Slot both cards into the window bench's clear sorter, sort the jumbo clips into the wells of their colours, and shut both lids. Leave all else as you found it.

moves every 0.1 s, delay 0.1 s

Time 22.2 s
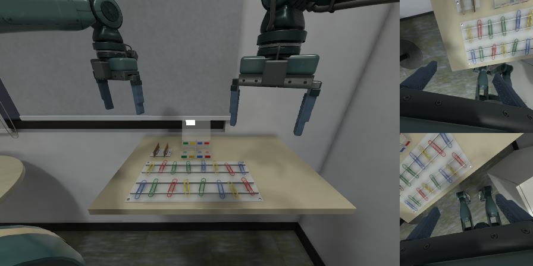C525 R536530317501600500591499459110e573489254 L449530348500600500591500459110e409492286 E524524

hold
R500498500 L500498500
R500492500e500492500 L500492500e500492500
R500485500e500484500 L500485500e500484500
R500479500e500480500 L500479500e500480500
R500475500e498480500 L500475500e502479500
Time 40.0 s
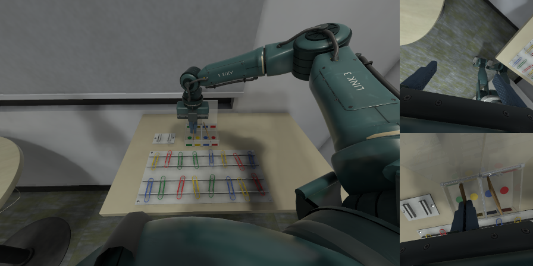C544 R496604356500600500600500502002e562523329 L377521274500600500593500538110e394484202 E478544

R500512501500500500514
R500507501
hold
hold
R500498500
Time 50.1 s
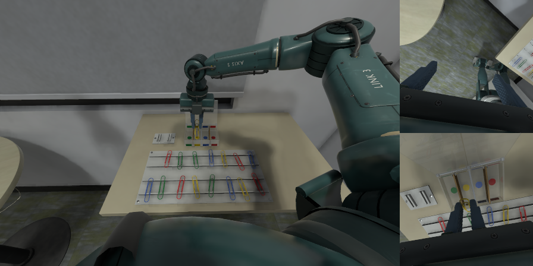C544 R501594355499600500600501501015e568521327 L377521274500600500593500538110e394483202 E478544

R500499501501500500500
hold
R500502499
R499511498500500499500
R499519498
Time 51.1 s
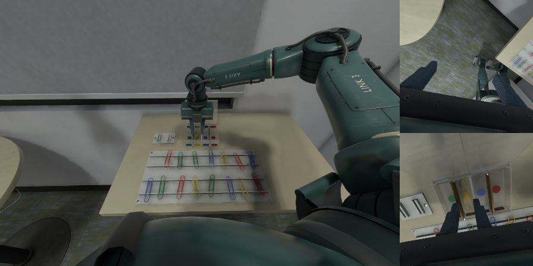C544 R500603354500600501600500501028e567524329 L377521274500600500593500538110e394483202 E478544

R499498499499500500500
R495490495496500500500
R490482490493500500500
R485488484488501500500
R480499479485501500500
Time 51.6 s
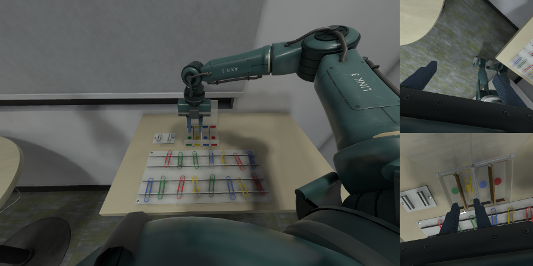C544 R497598351500600493600500501028e565524329 L377521274500600500593500538110e394483202 E478544

R478505477483502500500
R478506477483502501500
R478506477484501501500e478513503
R478506477484501500500e477515502
R478506477483502500500e477516501
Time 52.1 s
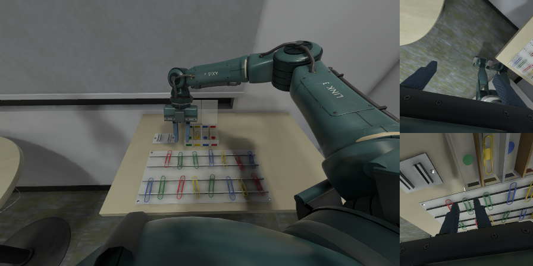C544 R485601339499593462600500498028e554530331 L377521274500600500593500538110e394484202 E478544

R478506478483502501500
R479506479484501501500
R480506480486501501500
R488504487491501500500
R497501496
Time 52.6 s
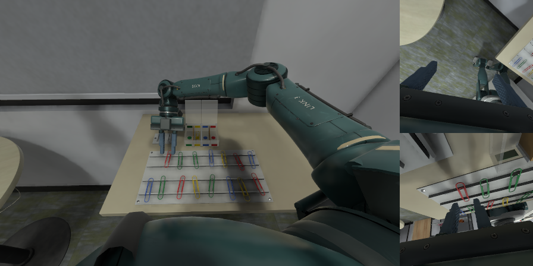C544 R474604327497578437600500495028e542541331 L377521274500600500593500538110e394484202 E478544

hold
hold
R500508501
R500515500
R500515500500500501500
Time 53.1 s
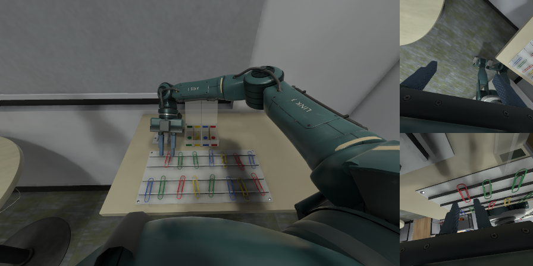C544 R474607327497577436600500494028e541542330 L377521274500600500593500538110e394484202 E478544

R500512500
R500507500
hold
hold
R500500500500500500485
hold
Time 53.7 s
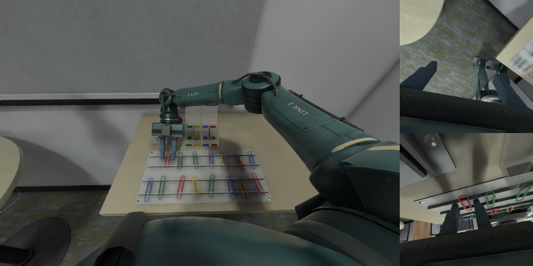C544 R474611327496577436600501494028e540545330 L377521274500600500593500538110e394484202 E478544

hold
hold
hold
R500500500500500500497
R502492501501500500500
R506479502502500500500
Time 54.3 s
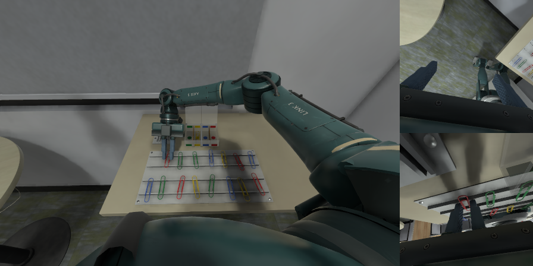C544 R474611327496577436600501494015e540545330 L377521274500600500593500538110e394484202 E478544

R517473505506500500500
R533479509512499499500
R543486511517498499500e546468499
R547490512518498499500
R547493514518499499500
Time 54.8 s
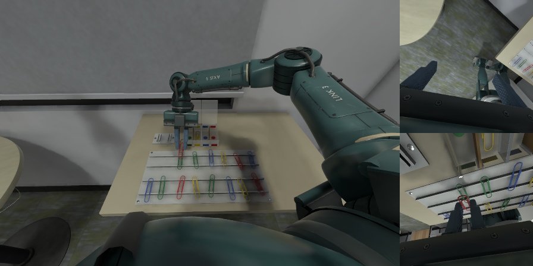C544 R489600331497589454600501496015e556533331 L377521274500600500593500538110e394484202 E478544

R547494515517499500500
R544494519517498500500
R539495527518498499500e535487486
R530496533517498499500
R521498538516498499500
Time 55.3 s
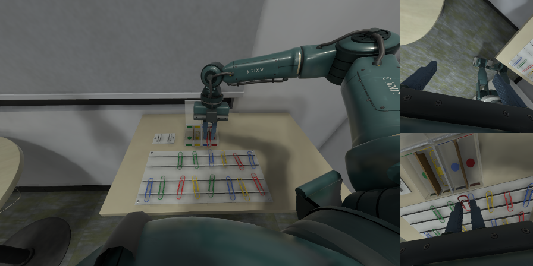C544 R513596343499599486600501499015e580524325 L377521274500600500593500538110e394484202 E478544

R512499530512499499500
R505500515
hold
hold
hold
R500500500501500500500
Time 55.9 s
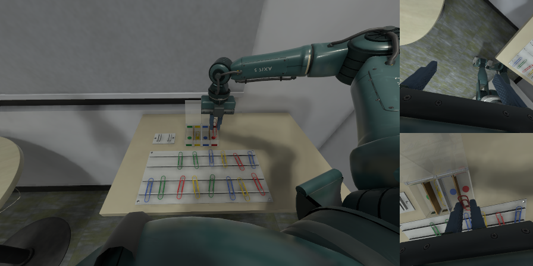C544 R518596353500600500600500501015e584523323 L377521274500600500593500538110e394484202 E478544

R500501500
R500508499
R500515498
R499517499
R499514500500500500513
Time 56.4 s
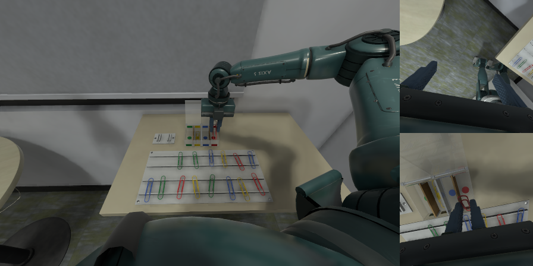C544 R518599352500600501600500501015e584525323 L377521274500600500593500538110e394484202 E478544

R500508500
hold
hold
R499498499499500500500
R494489496496500500500
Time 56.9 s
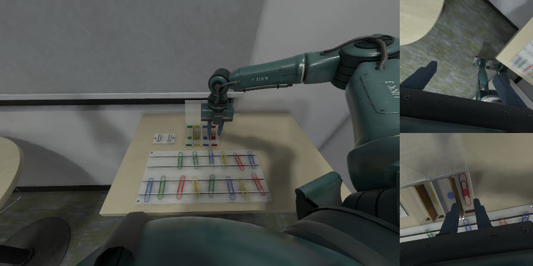C544 R517603352500600501600500501028e584526324 L377521274500600500593500538110e394484202 E478544

R488482491493500500500
R481488485489500499500
R476499481485499499500e473502510
R473506479483499500500e471505510
R473507479483499500500
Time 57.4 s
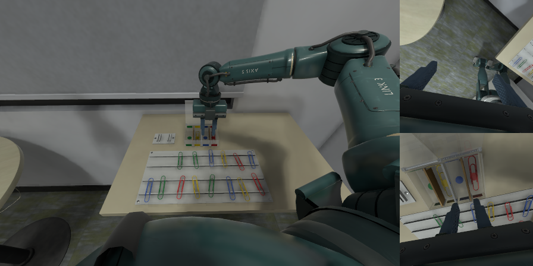C544 R509599346501599484600499501028e576525327 L377521274500600500593500538110e394484202 E478544

R473506479483499500500
R473506480484499500500
R473506480484499499500
R474506480483499499500
R474506480484500500500
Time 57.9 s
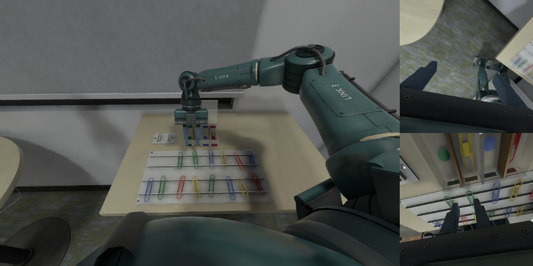C544 R494602335502588453600499503028e559533331 L377521274500600500593500538110e394483202 E478544

R476506481485500500500
R486504489491500500500
hold
R500499500
hold
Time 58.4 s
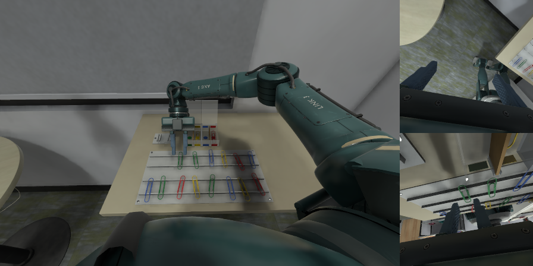C544 R485604327503577436600500504028e549541331 L377521274500600500593500538110e394483202 E478544

R500501500
R501508500500499500500
R501514500
R500515500
R500512500e496503500
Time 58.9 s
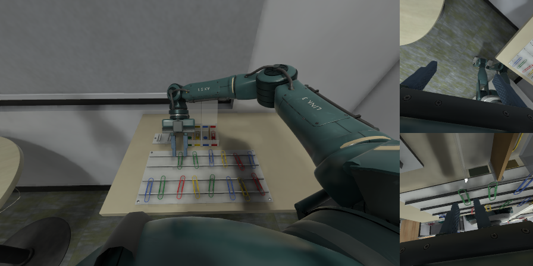C544 R485607327503577436600500505028e548542331 L377521274500600500593500538110e394484202 E478544

R500506500
R500501500
hold
R500500500500500500485
hold
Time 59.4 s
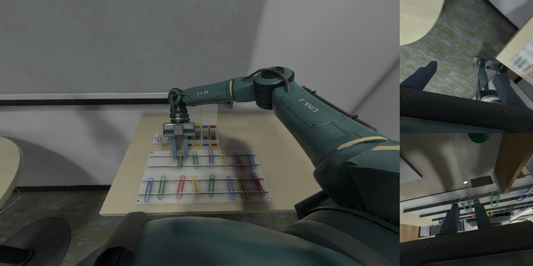C544 R485611327503577436600500505028e547543331 L377521274500600500593500538110e394483202 E478544

hold
hold
R501494500501500500496
R501483501504500500500
R503476505508500501500
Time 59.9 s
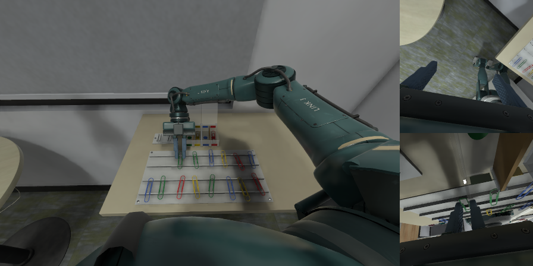C544 R485609327503578437600500505015e548542331 L377521274500600500593500538110e394483202 E478544

R506476510513501501500
R509478515516501500500
R510482519516501500500
R510487522516501500500
R508491525517501500500
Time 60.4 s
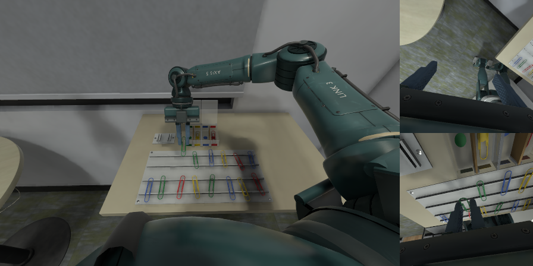C544 R489597335501592460600500503015e556530331 L377521274500600500593500538110e394483202 E478544

R506494527517501500500e507482496
R504496528517501501500
R502498528517501501500
R501500528517501500500
R500500521513500500500
